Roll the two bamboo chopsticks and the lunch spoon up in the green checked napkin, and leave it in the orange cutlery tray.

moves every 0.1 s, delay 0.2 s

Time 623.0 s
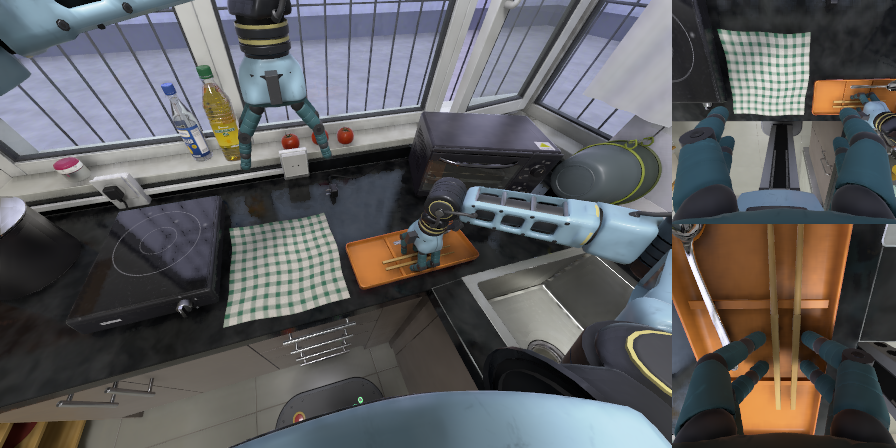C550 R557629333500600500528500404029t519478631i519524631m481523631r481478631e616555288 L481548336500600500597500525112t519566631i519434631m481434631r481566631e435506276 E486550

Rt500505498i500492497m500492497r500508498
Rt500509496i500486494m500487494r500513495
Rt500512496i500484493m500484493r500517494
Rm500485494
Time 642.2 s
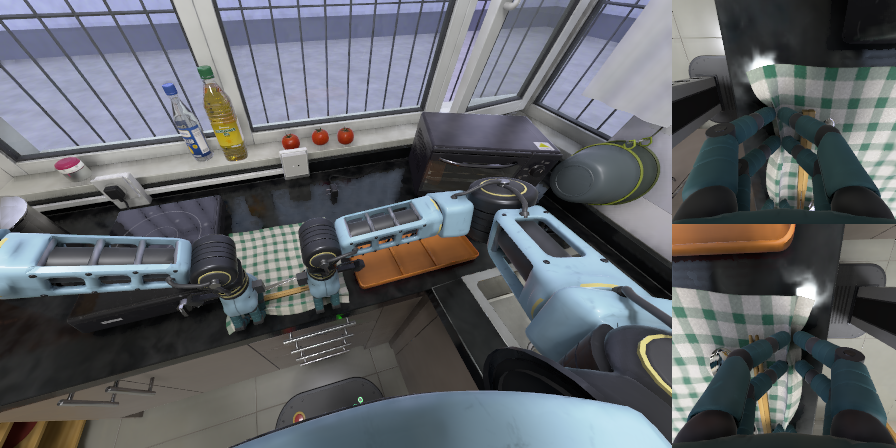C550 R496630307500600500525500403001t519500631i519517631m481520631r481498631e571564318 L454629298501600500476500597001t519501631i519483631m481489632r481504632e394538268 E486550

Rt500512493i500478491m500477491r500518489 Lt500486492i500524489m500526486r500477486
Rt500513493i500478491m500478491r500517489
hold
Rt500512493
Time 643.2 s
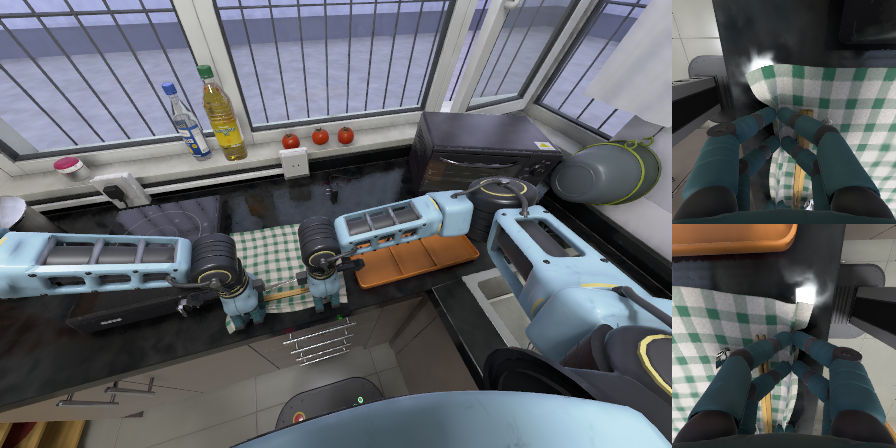C550 R496628307501600500525500403000t519501630i519515631m481516630r481501629e571563317 L454628298500600500475500597000t519500631i519485631m481489632r481504631e394536267 E486550

R494484520 L495484525
R493488526 L494492530
R492493528 L493499530
R493498529 L493505527
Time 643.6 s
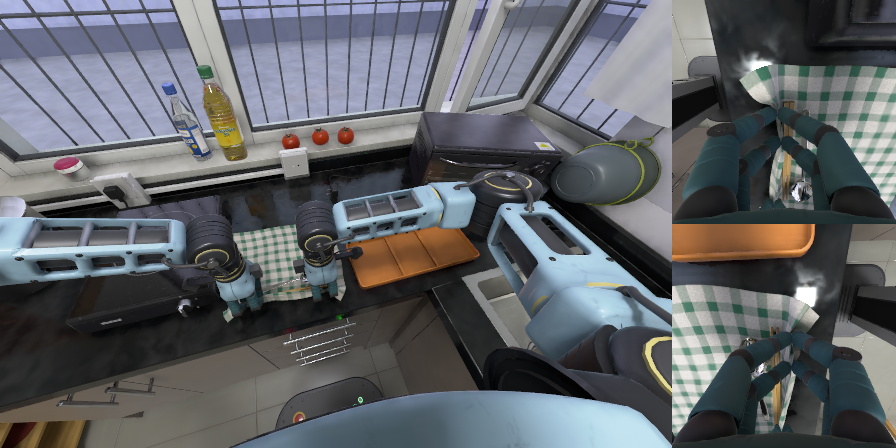C550 R494623313501600500525500403000t519501630i519515631m481516630r481501629e569561318 L453622305500600500475500597000t519500631i519485631m481489632r481504631e395534268 E486550

R494503526 L494508522
R494506524 L496509516
R495508519 L498507510
R497508515 L499504505
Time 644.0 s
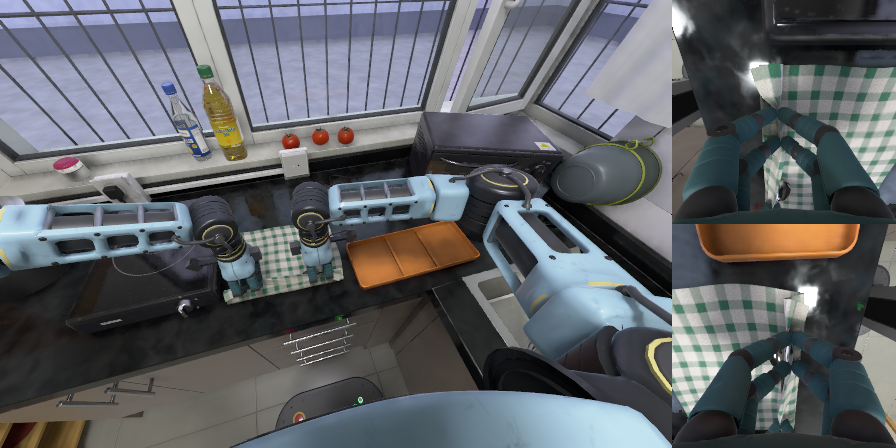C550 R492622322501600500525499403000t519501630i519515631m481516630r481501629e567560318 L451623314500600499475501597000t519500631i519485631m481489632r481504631e397536270 E486550

R498506509
R499504504
hold
hold
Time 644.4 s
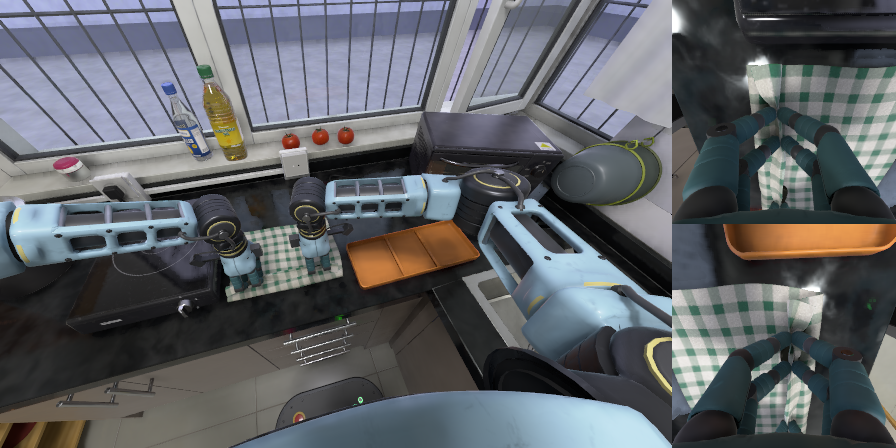C550 R490625327501600500525500403000t519501630i519515631m481516630r481501629e565561318 L450625316500600500475500597000t519500631i519485631m481489632r481504631e398537271 E486550

hold
Ri500479490r500516490 Lm500525487r500478487
Rt500504496i500485493m500486494r500508494 Lt500494495i500517492m500517491r500487491
Rt500489500i500497498m500497499r500491500 Lt500509499i500504497m500502497r500504497
Rt500481501i500505500m500504501r500480502 Lt500520501i500495500m500491500r500516500
Rt500479502i500509502m500507502r500478503 Lt500521501i500492501m500488500r500517500
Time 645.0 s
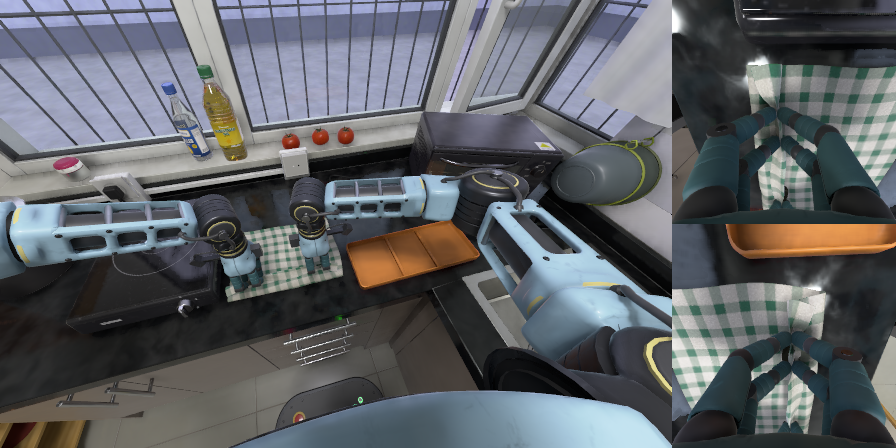C550 R490625328501600500525500403000t519500630i519514630m481516630r481500629e565561318 L450625316500600500475500597000t519501630i519485631m481489631r481504631e398537271 E486550

Rt500486501i500509502r500483502 Lt500515501m500488501r500516501
Rm500504501r500492501 Lt500505500i500495501m500494500r500508500
Lr500502500
R501500500 L500500500
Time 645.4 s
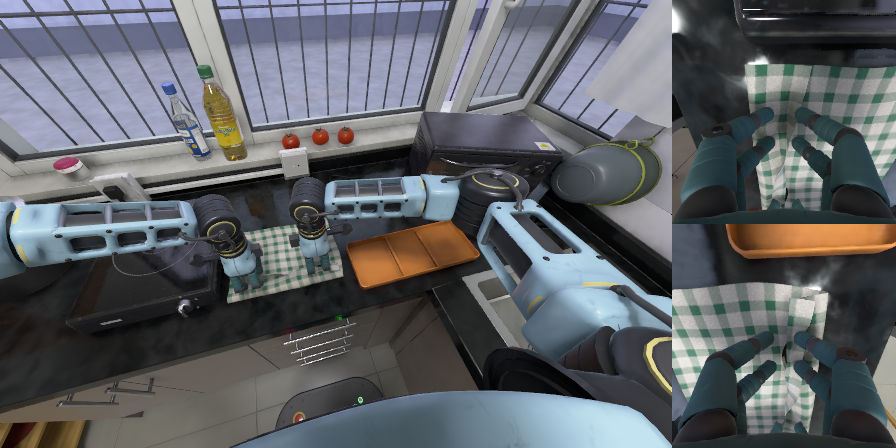C550 R490625328501600500525500403024t519480631i519520631m481520631r481480631e565561318 L450625316500600500475500597026t519521631i519480631m481479631r481520631e398537271 E486550

R499501505 L499502504
R498503511 L498504510
R496506518 L496506519
R494507525500501500500 L494507526
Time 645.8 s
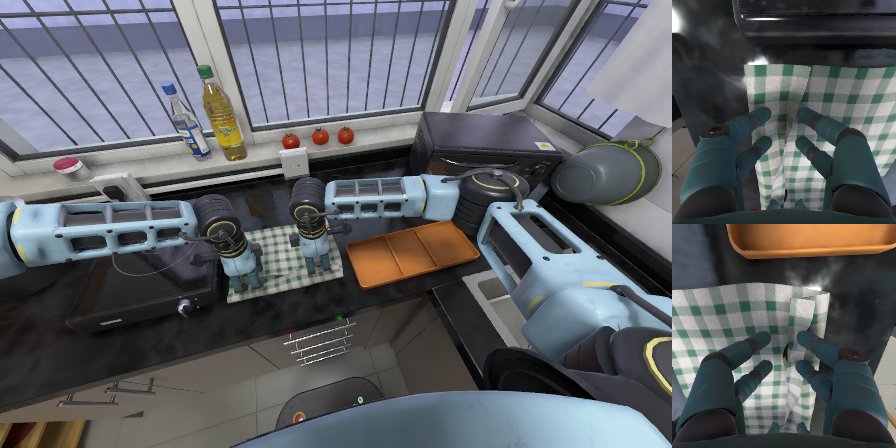C550 R490625329501600500525500403026t519479631i519521631m481521631r481479631e565561318 L450625317500600500475500597026t519521631i519479631m481479631r481521631e398538272 E486550

R492507532 L491507533
R491505538 L490505538
R490501541 L489502541
R490497542501500501500 L489498542
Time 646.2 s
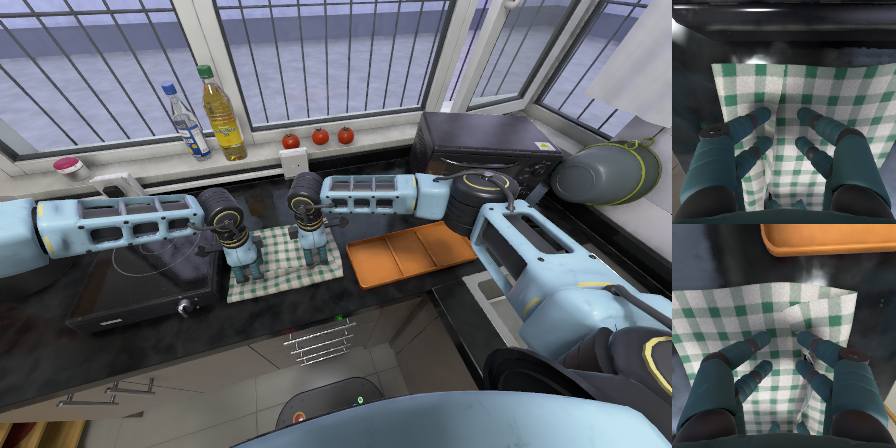C550 R488628338501600499525499403026t519479631i519521631m481521631r481479631e559562318 L447628326500600499475501597026t519521631i519479631m481479631r481521631e402541275 E486550

R490492541 L490493542
R491488539 L490488540
R493484535 L491484536
R494481529 L492481530
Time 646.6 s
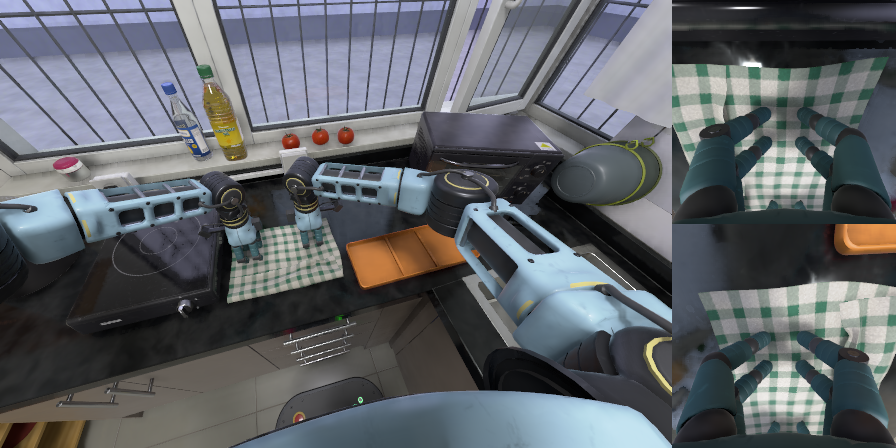C550 R484627352500600499525499403026t519479631i519521631m481521631r481479631e551561318 L444627341500600499475501597026t519521631i519479631m481479631r481521631e408544280 E486550

R496482522 L494482523
R497484515 L496484516
R499489508 L498490508
R500494503
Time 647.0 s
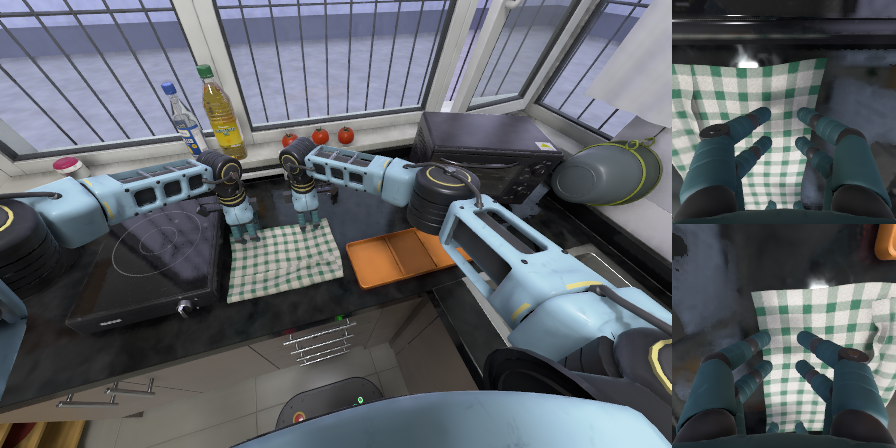C550 R482622362500600499525499403026t519479631i519521631m481521631r481479631e543558317 L441622351500600499475501597026t519521631i519479631m481479631r481521631e414545283 E486550

hold
hold
L500499499
hold
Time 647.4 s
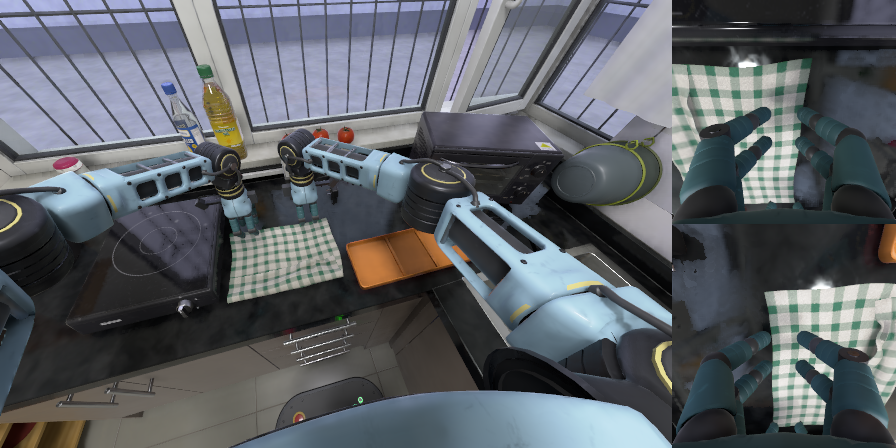C550 R482620363500600500525500403026t519479631i519521631m481521631r481479631e542557317 L440620353500600500475500597026t519521631i519479631m481479631r481521631e414544283 E486550

hold
hold
R501499499
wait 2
R501503498 L501504500
R501508498 L500508501
R501515497 L500515502
R501520497 L500519502
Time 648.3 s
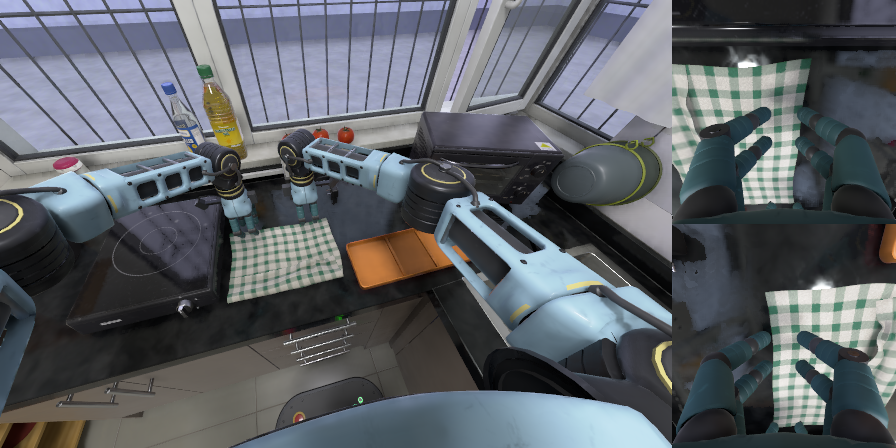C550 R482621363500600500525500403026t519479631i519521631m481521631r481479631e542557317 L440621353500600500475500597026t519521631i519479631m481479631r481521631e415545284 E486550

R501519497 L500519501
R501516498 L500517500501499500500
R501513498 L500514499
R501512498 L500512499
